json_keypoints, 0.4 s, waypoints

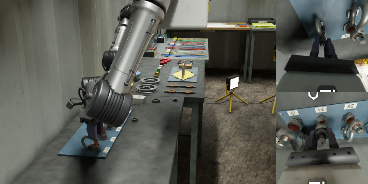R 294 -176 110, 0 0 -100, -8 100 0, 32. L 295 116 76, 0 0 -100, -42 -91 0, 18. Base. Camera -77 1221 597, 18 -94 -31, -98 -18 -2
{"right": {"points": [294.3, -175.4, 230.0, 296.0, -201.7, 110.1, 291.9, -149.4, 110.0]}, "left": {"points": [294.8, 116.4, 195.5, 287.1, 98.6, 75.6, 303.0, 133.3, 75.5]}, "base": [0.0, 0.0, 0.000]}

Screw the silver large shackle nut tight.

{"right": {"points": [294.6, -176.6, 229.8, 286.3, -183.4, 109.8, 302.4, -169.3, 109.8]}, "left": {"points": [295.5, 116.6, 195.5, 285.2, 113.7, 75.6, 304.9, 118.2, 75.5]}, "base": [0.0, 0.1, 0.000]}
